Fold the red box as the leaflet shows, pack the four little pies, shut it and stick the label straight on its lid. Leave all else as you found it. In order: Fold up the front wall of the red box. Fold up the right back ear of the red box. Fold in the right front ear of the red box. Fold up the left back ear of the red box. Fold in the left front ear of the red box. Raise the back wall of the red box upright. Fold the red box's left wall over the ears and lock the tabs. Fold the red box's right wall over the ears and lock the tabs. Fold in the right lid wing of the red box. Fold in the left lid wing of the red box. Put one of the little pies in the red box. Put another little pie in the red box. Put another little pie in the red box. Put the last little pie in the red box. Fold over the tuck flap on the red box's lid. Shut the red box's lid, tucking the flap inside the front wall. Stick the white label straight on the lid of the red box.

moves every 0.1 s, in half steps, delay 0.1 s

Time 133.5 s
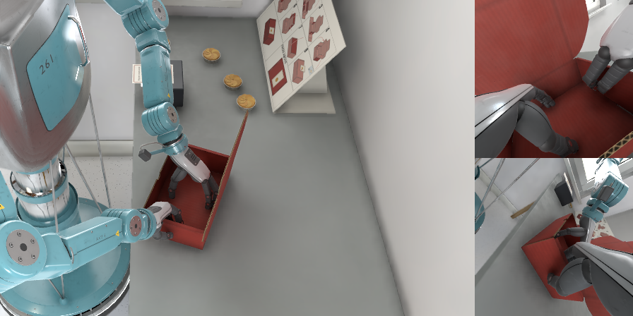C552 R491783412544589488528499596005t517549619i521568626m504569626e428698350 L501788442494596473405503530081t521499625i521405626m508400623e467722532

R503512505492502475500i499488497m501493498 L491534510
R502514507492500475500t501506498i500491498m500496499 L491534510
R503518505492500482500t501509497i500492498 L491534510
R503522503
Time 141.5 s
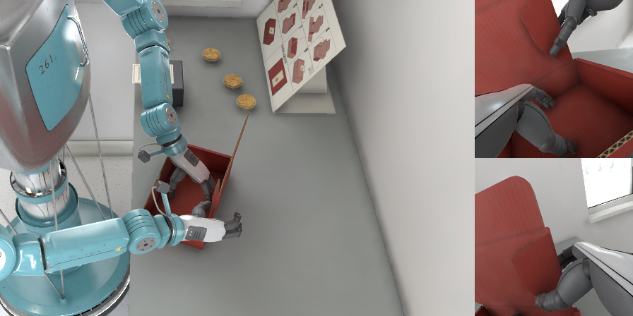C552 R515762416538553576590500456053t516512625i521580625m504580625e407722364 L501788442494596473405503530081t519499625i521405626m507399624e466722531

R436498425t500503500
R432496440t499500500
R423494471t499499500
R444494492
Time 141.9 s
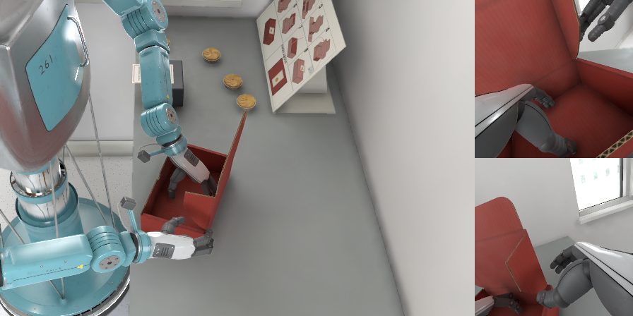C552 R499761404538553576590500456050t516515625i521580625m504580625e393715355 L501788442494596473405503530081t519498625i521405626m507399624e466722532

Rt499499500
R502502500
hold
hold
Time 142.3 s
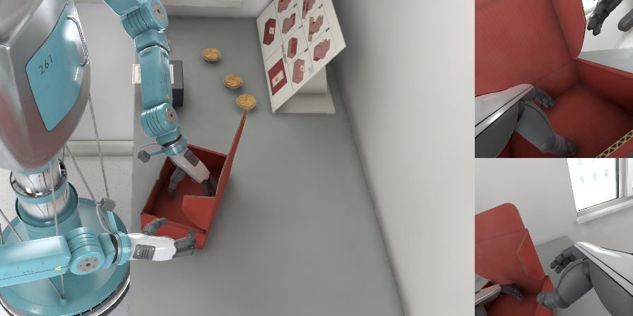C552 R494760404538553576590500456051t515514625i521580625m504580625e390714355 L501788442494596473405503530081t519498625i521405626m507399624e466722532

hold
hold
hold
hold
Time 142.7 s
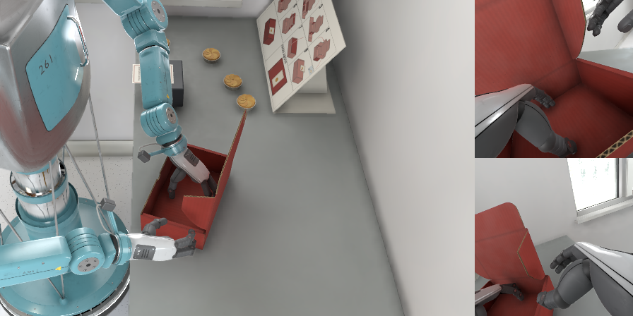C552 R494760404538553576590500456051t515514625i521580625m504580625e390714355 L501788442494596473405503530081t519498625i521405626m507399624e466722531

R459502508498500501500t500494500i500506500m500505501 L489492512t496492500i500509500m498505502
R417502521493498502500t500488500i500511500m500511501 L486450513t497482500i500516500m498509502
R401498542484496506500t500485500i500515500m500515500 L489410510495498505500t500472498i500520499m498513501e522478534
R417494560475494510500 L493394513487498503500t501473496i500518498m499512499e522472545
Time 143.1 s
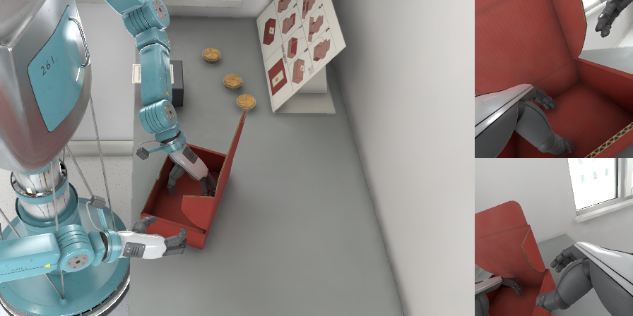C552 R486761406537555575590500456062t515508625i521586625m504586626e382714356 L500784443493597475404500529067t516491625i521414626m505404625e467722534

R456494561477494509500 L499420522486496505500t499505500i500499500m500501500
R487498538488496505500 L502462517m500503500
L501494506498500501500m500505501
R500502498 Lm500505500
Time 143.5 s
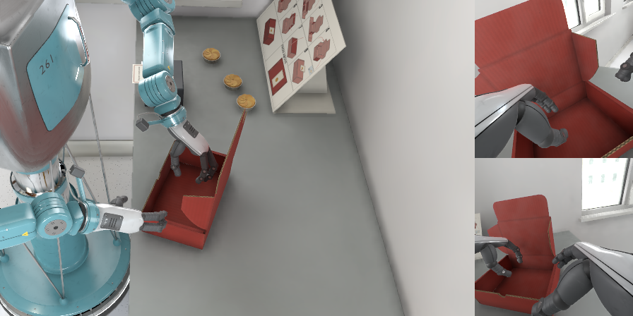C552 R475760416531567567591499459084t515498625i521596625m504596625e372718364 L499768447491594467404500527052t515483624i521421625m504413625e470717542

Lm500505500
hold
R500500500 L500500500
R501498511498500501500 L501492506498500501500m500501500
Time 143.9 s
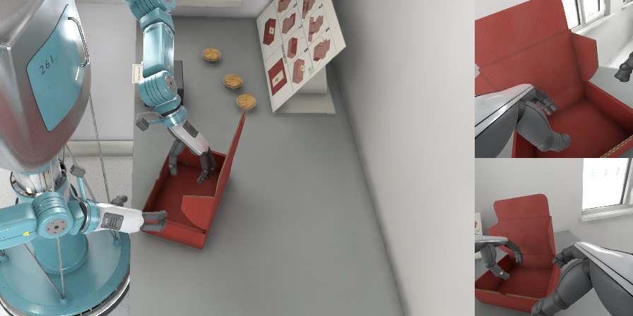C552 R475760416531567568591499459084t515498625i521596625m504596625e372717364 L499768446491594467404501528052t515486625i521420625m504419625e470717542

R503496528493498502500 L502480517494498501500
R505496538489498503500 L502472523491498502500
R506496541487498503500 L502470525489498501500
R519496558482496506500 L507472547487496503500
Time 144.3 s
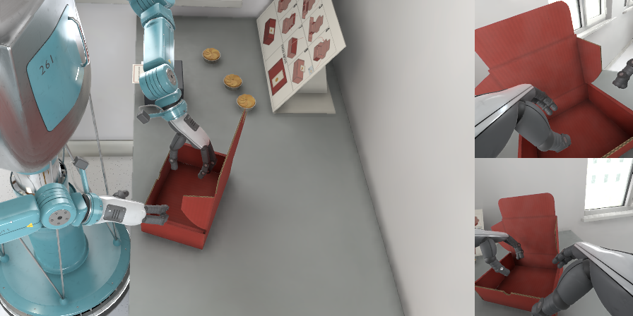C552 R476760421529571564592499460084t515498625i521596625m504596625e374722369 L499764450491592463404501527052t515487625i521420625m504419625e469716548

R538494581477494509500 L516476578481494503500
R560494591472492512500 L521486600476494504500e469458608
R576496585470492511500 L523498607476494506500e464450604
R584508568469492511500 L530504602476494506500e461450589
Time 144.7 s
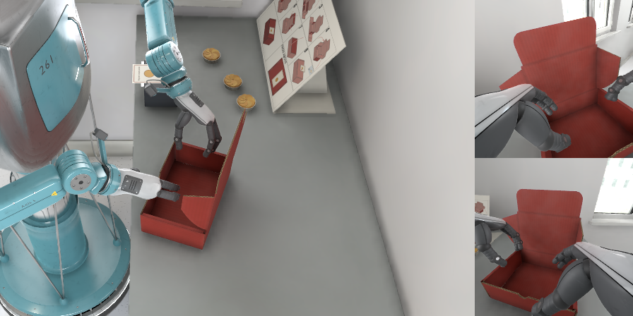C552 R485759437521583552594498465084t515498625i521596625m504596625e392733386 L502759466490586450403502523052t515487625i521419625m504419625e463708568

R586526554469492511500e625508562 L540506598476494504500e465450574
R567556539470492513500e605494532 L552508589476494504500e481454551
R542584523470494511500e571492522 L568510576476494504500e501460529
R518604509477496509500e532498522 L585506550474494504500
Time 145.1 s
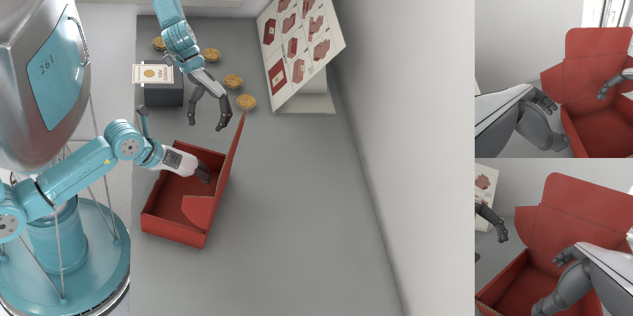C552 R500767447511594533596500470084t515498625i521596625m504596625e414734395 L512761485489576436402501518052t515487625i521419625m504419625e459699580

R503610503486498505500e507502522 L597504526474494504500
R500586500 L602502503474494504500
R498554500 L605502485476492504500
R500532500500498500500 L600504469478494505500
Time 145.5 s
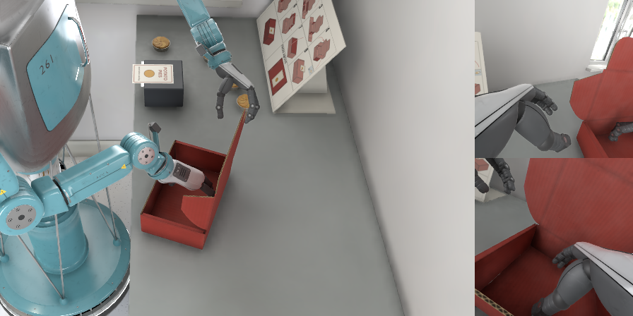C552 R501787447507597525596500472084t515498625i521596625m504596625e415734398 L532761488490562422401501514052t515487625i521419625m504419625e473694571

R498526500 L593504457483494504500
R496528499 L556506440489496501500
L508510424
Rm500504503 L484512438
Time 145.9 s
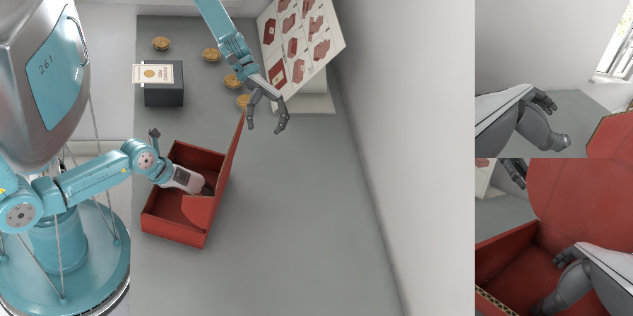C552 R502788447509597524596497472083t515496624i521596625m504594623e415734399 L546761477490553416401500511052t515487625i521419625m504419625e481696556

Rt500501500 L491506471
Rm500505503
Rm500506503
R494526501502500507500
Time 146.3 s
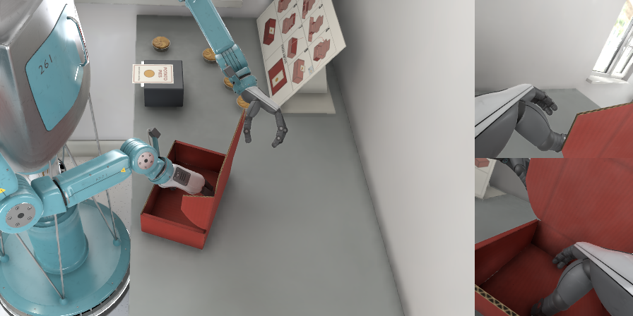C552 R502788447510597524596497472083t515497624i521596625m504593624e415734399 L544762471491553416401500511052t515487625i521419625m504419625e480699555

Rm500507503
Rt500502500m500508503
hold
Rm500509502
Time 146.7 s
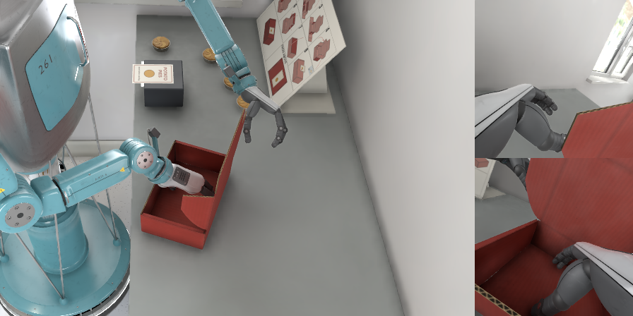C552 R502788447511597523596496472083t515497624i521596625m504594625e414734399 L544762472491553416401500511052t515487625i521419625m504419625e480699555

Rm500510502 L506502499
L506504499
Rm500511501
hold
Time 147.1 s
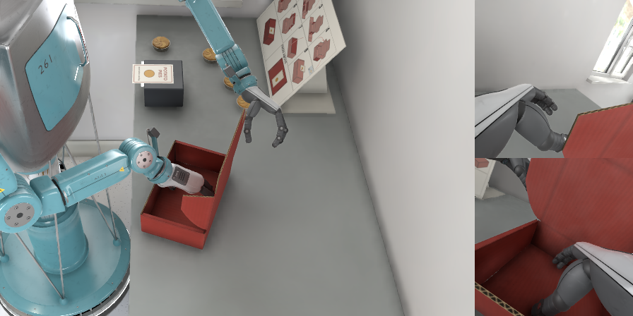C552 R502788447511597523596496472083t515497624i521596625m504594625e414734399 L544762472491553416401500511052t515487625i521419625m504419625e481699555

Rm500512501
hold
R496528501m500512501 L498502501
R496532501 L482502508
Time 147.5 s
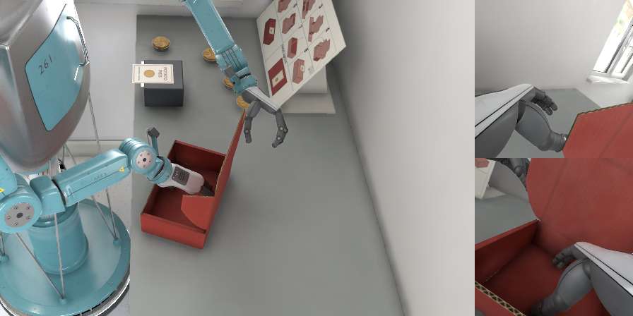C552 R502788447511597523596496472083t515498624i521596625m504594625e414734399 L544762472491553416401500511052t515487625i521419625m504419625e480699555

Rm500513501 L464504514
R496534499 L455504516
Rt501501501m500514501 L453502513
L453502507
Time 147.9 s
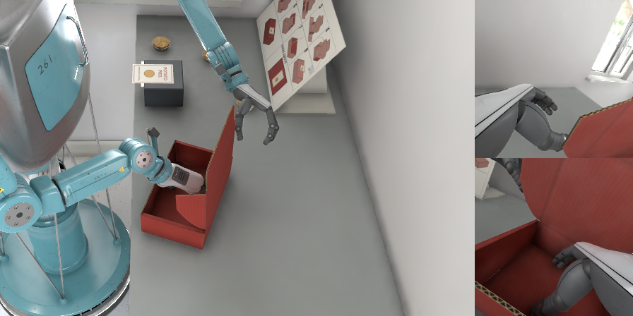C552 R502788447511597523596496472083t515497624i521596625m504594625e414734399 L536762474491553416401500510051t515485625i521419625m504419625e473703563

L453502497t500503500
Rm500512500 L457502483
Ri500499500m499505500 L463502468t500505500
Rt501507501i500495501m499496500 L469502457t501506500
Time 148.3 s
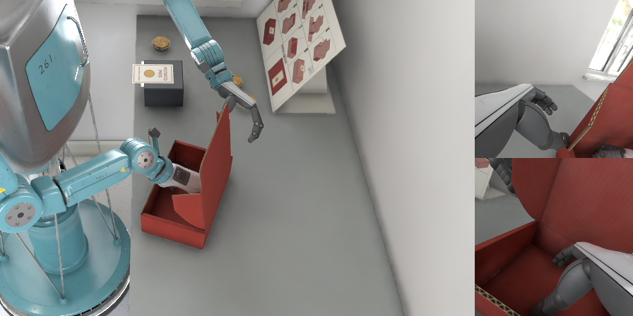C552 R502788447510597524596497472087t514497625i521596625m505602625e415734399 L528762474491553416401500510048t514483624i521419625m504419625e466707567

Rt501514501i500491501m499491500 L481502450t501507500
Rt501519501i500489501m499489501 L496502448t502507500
Rt501518501i500493500m499489501 L511502447
Rt501516501i500499500 L523502450
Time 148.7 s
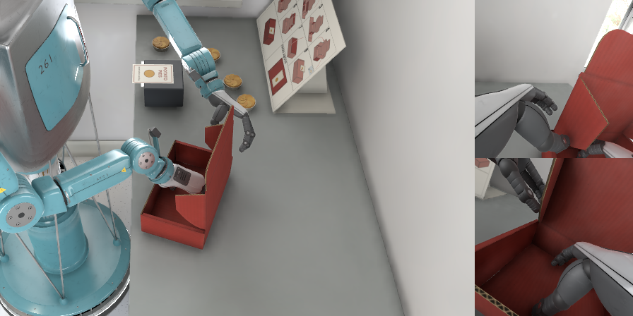C552 R502788447509597524596498473081t514498625i521586627m505603624e415734399 L523762464491553416401500511054t514489624i521419625m504419625e462715560

Rt501511501i500504500 L532502454
Rt501506501i500506500m499493502 L539502460t502499501
R492532498t500503501i500506500 L539502468
Rt499500500i500505499m499495501 L525500483500500500500t502496501
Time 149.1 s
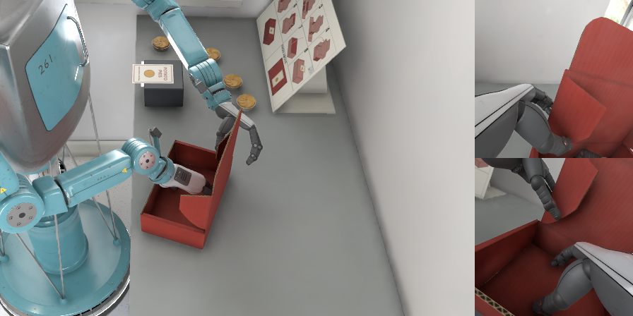C552 R502788447509596525596498473077t516502625i521590626m505599624e416734399 L529762455491553416401500511058t515492624i521419625m504419625e469715552

Rt499499499m499496501 L501500504t501495500
Rt499498499i500503499 L467500535t501494500
Rm499497502 L449500566t501494500
Rt499498500 L467500591t501495500
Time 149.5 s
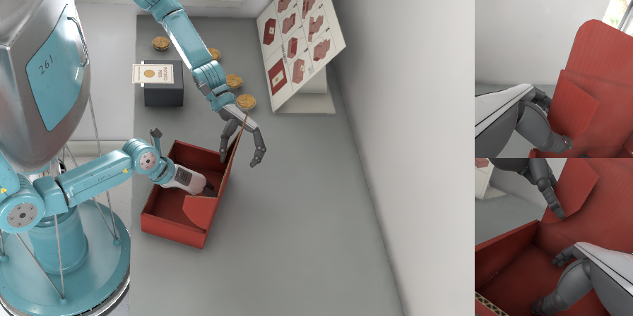C552 R503788447509596525596498472081t516501624i521594625m505598624e416734399 L526762458491553416401500511054t516489625i521419625m504419625e463715558

L484498597t500498500
Ri500501500 L469496585t499500500
Rm499498501 L448494561t499501500
Rt499498500 L461496532
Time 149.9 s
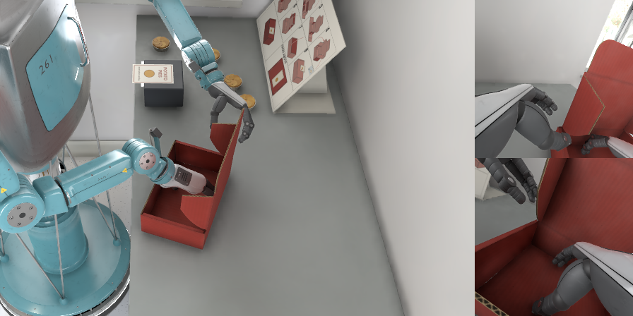C552 R503788447510596525596497472081t516500625i521595625m505598624e416734399 L519761477491553416401500511051t516486625i521419625m504419625e456709573

hold
hold
hold
R488486499t499497500 L515506531515500499500t499502500i500499500m500499500
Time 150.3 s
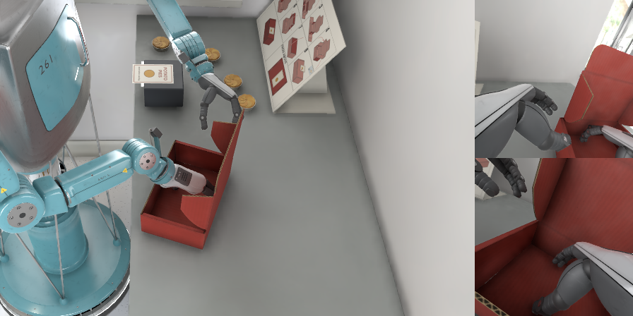C552 R503788447509596525596498472081t516501625i521596625m505598624e416734399 L516760479491553416401500511052t516486625i521419625m504419625e455709574

R488440499 L530512561529500499500t499507500i500494500m500494500
R495398497500500500500t500498500i500501500e503496478 L537512577536500496500t500512500i500488500m500488500
R488390489e505494472 L532514578536500496500t500514500i500486500m500486500e525446523
R472400470497500497500 L533514576538500497500
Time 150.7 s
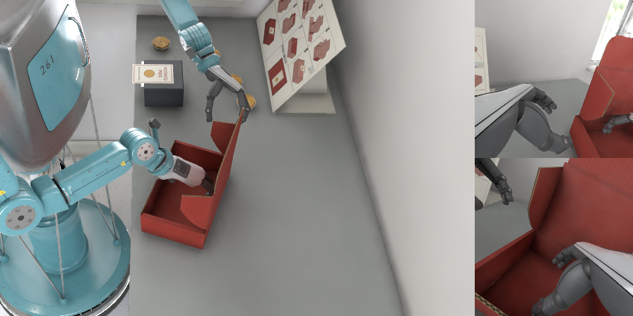C552 R501777447508597524596499472083t515498625i521596625m504596625e415734397 L521763489492566425401500511064t515492625i521413626m504413625e458702578

R454416452495500495500 L535514577538500495500
R437444437495498495500 L533516576538500495500
R428466426495498495500 L533516576538500497500
R423482419495498495500e422478415 L533516574536500496500
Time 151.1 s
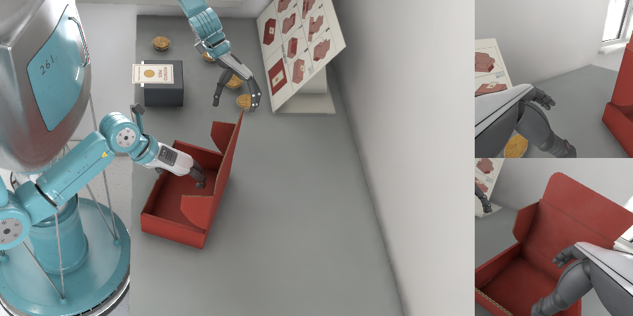C552 R493760438511597522596495473084t515497625i521597625m504596625e409733388 L528767506494584446401500511084t515502625i521404626m504404625e462693582

R424492415495498495500e417464410 L536516573536500496500
R433498411493498494500e419452410 L535516575538500497500
R453500408493498494500 L532514570536500496500
R505504415495498495500 L520510544523500498500
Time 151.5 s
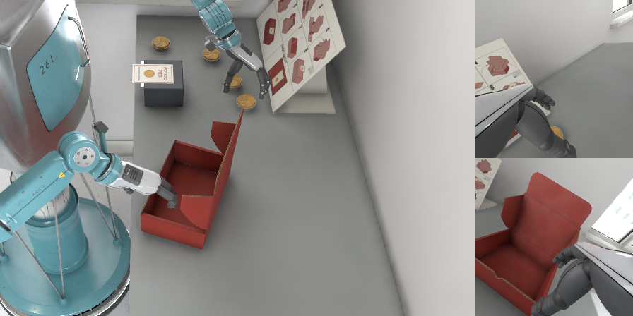C552 R476757418516597517596489475084t515497625i521597625m504596625e389723365 L536771525497596473401500511084t515503625i521404626m504404625e465689582

R556510423495500495500
R584510428493500494500
R581508431493500494500
R550504455
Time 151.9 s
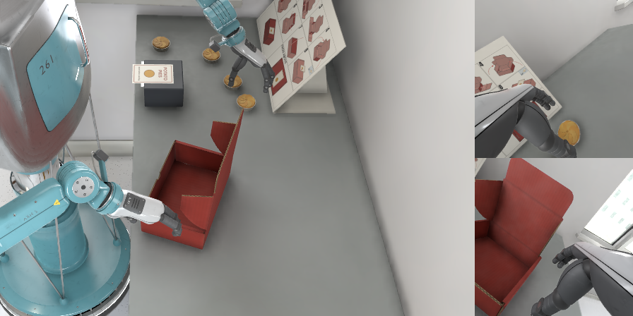C552 R485759404519597514596485476084t515497625i521597625m504596625e392719360 L538772529498598480401500511084t515503625i521404626m504404625e465689581

hold
hold
hold
hold
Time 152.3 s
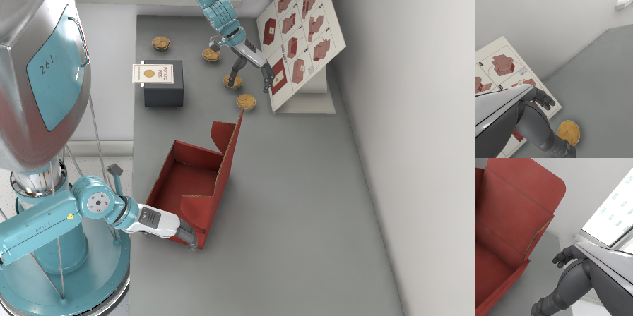C552 R491759398520597513596483476084t515497625i521597625m504596625e396718358 L538771529498598479401500511084t515503625i521404626m504404625e465689581

hold
R498500501 L498500501
hold
L498500500
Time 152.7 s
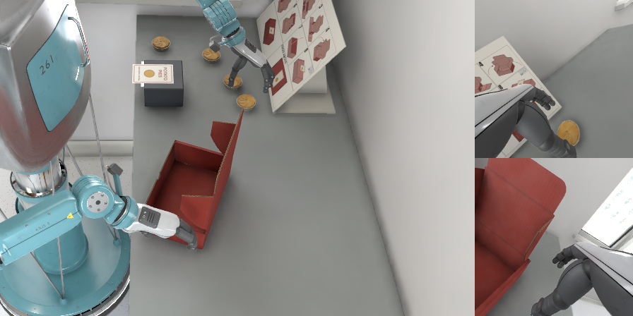C552 R491759398520597513596483476084t515497625i521597625m504596625e395718358 L538771529498598479401500511084t515503625i521404626m504404625e465689581

hold
hold
hold
L500522498t500497500i500504500m500505500
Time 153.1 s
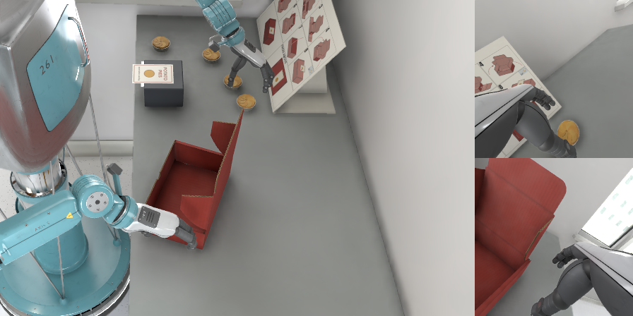C552 R491759398520597513596483476084t515497625i521597625m504596625e395718358 L538771528498598479401500511084t515503625i521404626m504404625e465689581

L501542496
R500500500 L501552496t500497500i500504500m500505500
L500552498t500497500i500504500m500505500
L500552498i500504500m500505500
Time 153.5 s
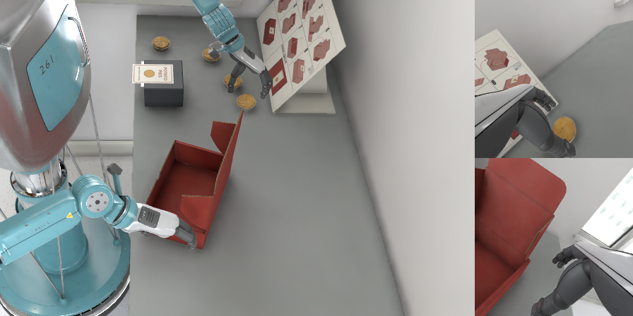C552 R491759398520597513596483476084t515497625i521597625m504596625e395718358 L538778528498598479401500511076t515499625i521408625m504408625e466693579

L500548500t500497500i500504500m500505500e508524477
L500532500i500504500m500505500
Lt500498500i500504500m500505500
Lt500498500i500505500m500505500
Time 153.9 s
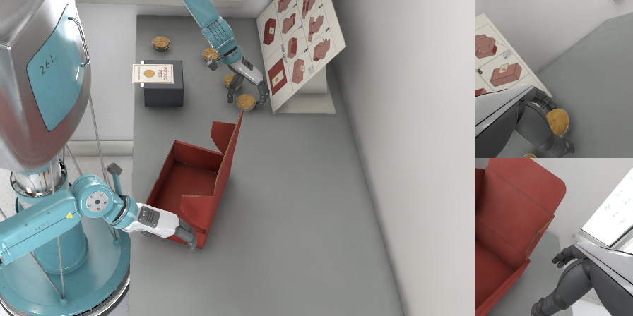C552 R491759398520597513596483476084t515497625i521597625m504596625e395718358 L538788528498598479401500511066t515496625i521414625m504415625e467698574

Lt500497500i500505500m500505500
Li500505500m500505500
Lt500498500i500505500m500505500
Lt500497500i500505500m500505500
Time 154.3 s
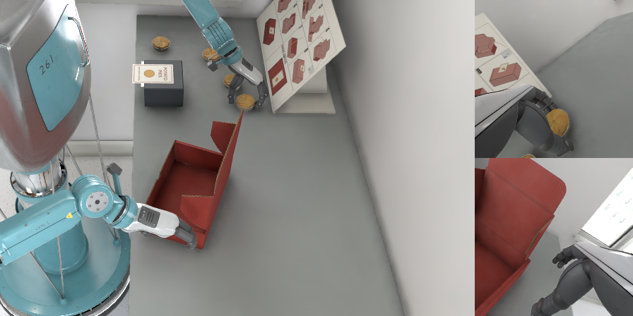C552 R491759398520597513596483476084t515497625i521597625m504596625e395718358 L538788528498598479401500511058t515493625i521420625m504422625e467698574

Li500505500m500505500
Lt500497500i500505500m500505500
Lt500501500i500505500m500501500
Li501505500
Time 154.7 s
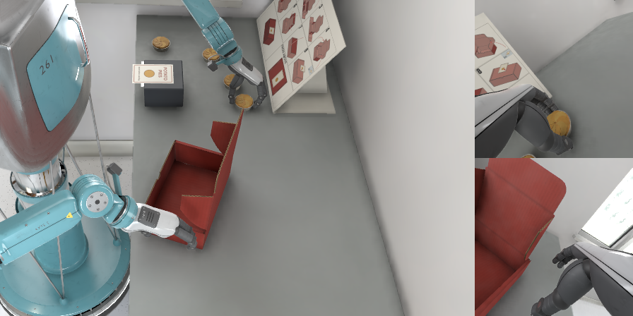C552 R491759398520597513596483476084t515497625i521597625m504596625e395718358 L538788528498598479401500511050t515492625i521426626m504426626e467698574

Lt500500499i500501500m500501500
Lt500494499i500502499m500503499
Lt500493500
Lt500493500i500504499m500504499
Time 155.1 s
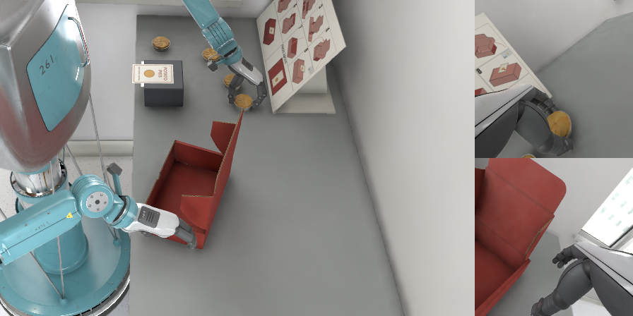C552 R491759398520597513596483476084t515497625i521597625m504596625e395718358 L538788528498598479401500511050t515492624i521427625m504427626e467698574

hold
Li500504500
hold
hold
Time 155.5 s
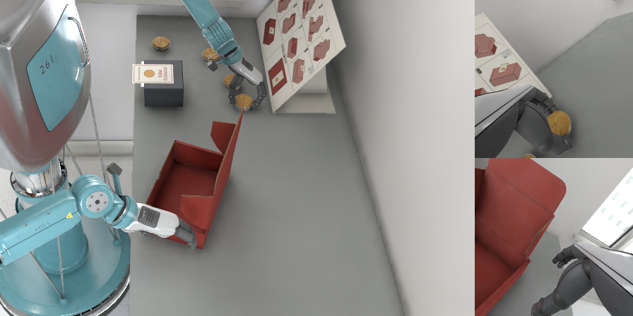C552 R491759398520597513596483476084t515497625i521597625m504596625e395718358 L538788528498598479401500511047t515491624i521429625m504428625e467698574

hold
R500498498
hold
hold
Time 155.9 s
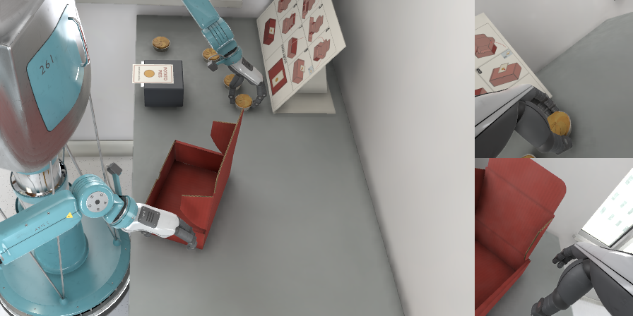C552 R491759398521597513596483476084t515497625i521597625m504596625e395718358 L538788528498598479401500511046t515490624i521429625m504429625e467698574

Lt501493500i500504500m500504500
hold
L497478497
L492440490500498500500
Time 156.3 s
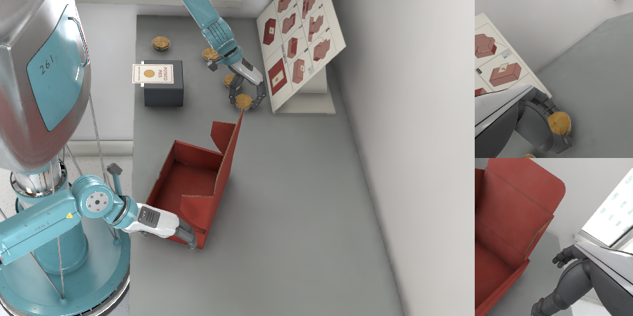C552 R491759398521597513596483476084t515497625i521597625m504596625e395718358 L538787528498598479401500511044t516489624i521430626m504430626e467697575

L478420474500494500500
L459432449500488500500
L443452430500482500500e488504507
L439466421500480500500
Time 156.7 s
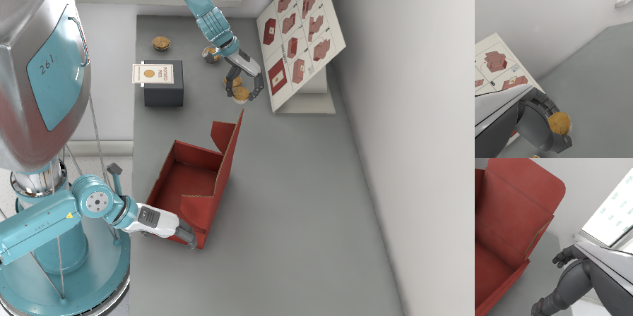C552 R491759398521597513596483476084t515497625i521597625m504596625e395718358 L532773520499598479400500505043t516489624i521430626m504430626e463694580

L436474418500480500500
L434478418500480502500
L436480418500480502500
L436484418500482500500
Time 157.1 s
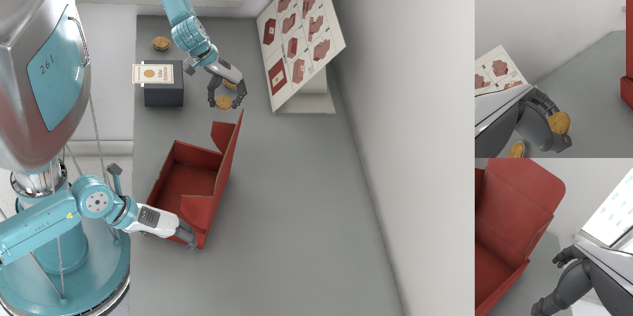C552 R491759398520597513596483476084t515497625i521597625m504596625e395718358 L520768506502598479400500491042t516488624i521431626m504431626e463699577

L434486418500482500500e510550441
L434486418500480500500e511552431
L436486416502480500500e510556418
L436486416501480502500e504556408
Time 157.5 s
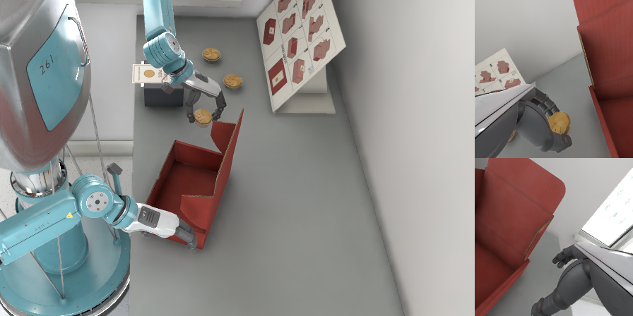C552 R491759398520597513596483476084t515497625i521597625m504596625e395718358 L505764486506598479403500476042t516488624i521431626m504431626e465713560

L439486415501480502500t499493500i500506499m500505499e500552401
L441486413500482500500e495548394
L446486410500482500500e491540385
R500500500 L453486406500480500500e488530380
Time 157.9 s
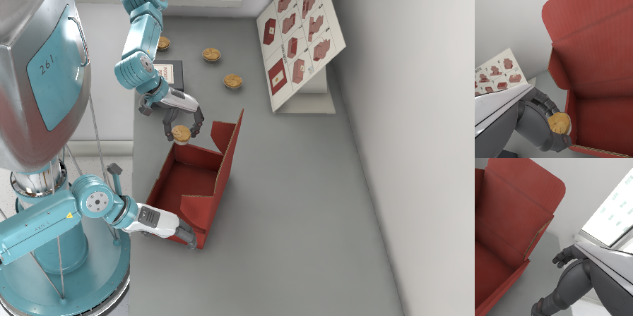C552 R491759398520597513596483476084t515497625i521597625m504596625e395718358 L492761468508598480407500463040t515488625i521432626m504432626e464723538

L483486411502480500500
L525490426502482500500
L566500450500482500500
L590514479498480500500
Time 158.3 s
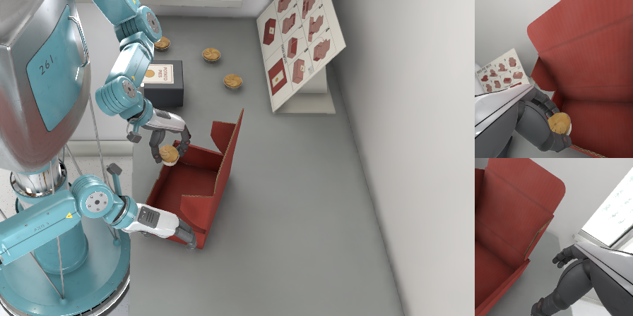C552 R491759398521597513596483476084t515497625i521597625m504596625e395718358 L492759452510598483414500450040t515488625i521433626m504433626e464724518

L587536497498480500500e518484478
L570564501498484500500
L545586501500488500500
L520600503
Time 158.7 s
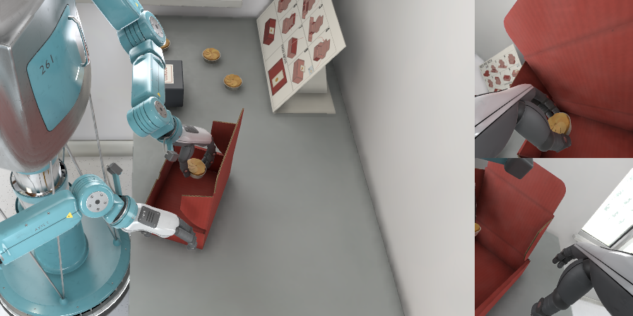C552 R491759398520597513596483476084t515497625i521597625m504596625e395718358 L507766450512598484420500440039t515487625i521433626m504433626e466722514

L505588503
L500558502
L500534502t501494499i500503499m500502499
L500526502
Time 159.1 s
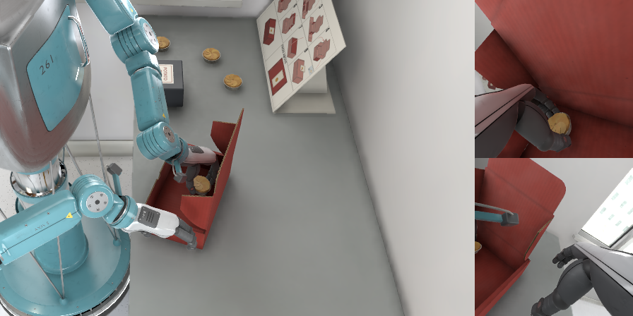C552 R491759398520597513596483476084t515497625i521597625m504596625e395718358 L509784450513598484422500438039t515487625i521433626m504433626e461724510

L500520502
hold
hold
hold
